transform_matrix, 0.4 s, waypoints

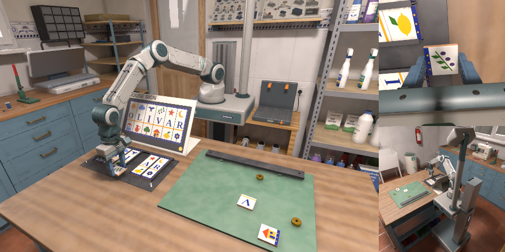R 702 -146 44, 1 0 -100, 100 -1 1, 49. Base. Camera 1156 413 531, -80 -42 -43, -45 89 -3
matrix: 0.013 1.000 0.007 0.702 1.000 -0.013 0.004 -0.146 0.004 0.007 -1.000 0.044; gripper: 0.049
base: 0.000 0.000 0.000

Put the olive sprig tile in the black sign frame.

matrix: 0.016 1.000 0.008 0.701 1.000 -0.016 0.002 -0.146 0.002 0.008 -1.000 0.035; gripper: 0.039
base: 0.000 0.000 0.001
